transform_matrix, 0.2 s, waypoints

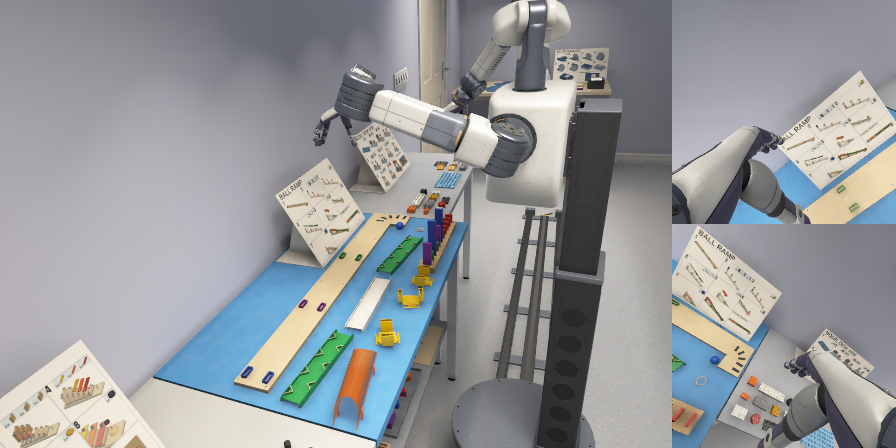R 409 -473 333, 0 0 -100, 100 0 0, 96, tips 15 -12 123, 21 106 124, 4 106 125, -13 107 122, -28 104 102. L 618 -21 434, 0 0 -100, -100 0 0, 96, tips 15 12 123, 21 -106 124, 4 -106 125, -13 -107 122, -28 -104 102. Base. Camera -122 1298 842, 46 -78 -42, -88 -47 -9
right matrix: 0.000 1.000 0.003 0.409 1.000 0.000 0.001 -0.473 0.001 0.003 -1.000 0.333; gripper: 0.096; thumb: 0.015 -0.012 0.123; index: 0.021 0.106 0.124; middle: 0.004 0.106 0.125; ring: -0.013 0.107 0.122; little: -0.028 0.104 0.102
left matrix: 0.000 -1.000 -0.002 0.618 -1.000 0.000 0.002 -0.021 -0.002 0.002 -1.000 0.434; gripper: 0.096; thumb: 0.015 0.012 0.123; index: 0.021 -0.106 0.124; middle: 0.004 -0.106 0.125; ring: -0.013 -0.107 0.122; little: -0.028 -0.104 0.102
base: 0.000 0.000 0.000

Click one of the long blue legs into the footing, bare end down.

right matrix: 0.000 1.000 0.001 0.409 1.000 0.000 0.000 -0.473 0.000 0.001 -1.000 0.334
left matrix: 0.000 -1.000 0.000 0.618 -1.000 0.000 0.000 -0.020 0.000 0.000 -1.000 0.434
base: -0.001 0.008 -0.060
